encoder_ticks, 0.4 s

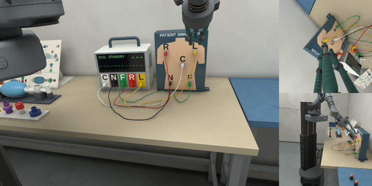R joints 49 -44 51 92 -85 -40 156, 725 -5 274, 51 52 -69, -48 -49 -73, 27. Torso joints 910. Base. Camera 128 -581 432, 43 79 -43, 86 -51 -8
2609,1550,2627,3094,1086,1593,3822,27,910,0,0,2048

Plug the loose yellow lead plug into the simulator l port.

2667,1557,2519,3197,1047,1546,3835,70,909,0,0,2048
